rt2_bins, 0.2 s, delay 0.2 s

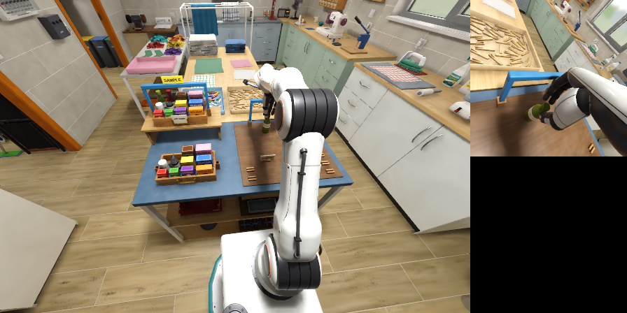R 780 -138 146, 1 -1 -100, 71 -70 1, 30, tips 21 41 177, 33 92 178, 9 92 177, -14 57 94, -30 55 85. Base. Camera 19 147 686, 64 -7 -76, -11 -99 0

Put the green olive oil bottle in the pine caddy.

0 128 128 128 128 128 127 198 128 128 128 128 128 128 128 128 128 128 128 128 128 128 128 128 128 128
